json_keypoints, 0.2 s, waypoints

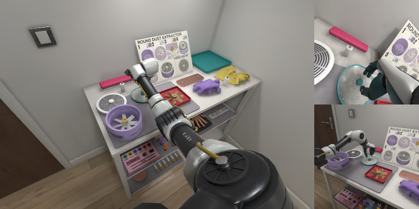R 613 -542 872, 0 1 -100, 86 -50 -1, 32, tips 15 23 124, 24 70 125, 7 70 125, -10 40 66, -22 39 59. Base. Head -47 42. Camera 76 -67 1425, 47 -54 -70, -73 -68 4
{"arm": {"points": [613.5, -542.3, 991.7, 590.8, -528.7, 871.8, 635.4, -554.6, 871.5], "thumb": [14.6, 23.4, 124.0], "index": [23.6, 69.9, 125.0], "middle": [6.5, 70.1, 125.1], "ring": [-9.6, 40.3, 65.9], "little": [-21.7, 38.9, 59.2]}, "base": [0.0, 0.0, 0.000], "head": [-0.817, 0.728]}

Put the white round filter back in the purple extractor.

{"arm": {"points": [614.2, -542.2, 987.7, 591.8, -529.3, 867.7, 636.5, -555.1, 867.7], "thumb": [14.7, 23.5, 124.0], "index": [24.2, 70.5, 125.1], "middle": [6.2, 70.4, 125.2], "ring": [-9.6, 40.4, 65.4], "little": [-21.5, 38.9, 59.2]}, "head": [-0.814, 0.728]}
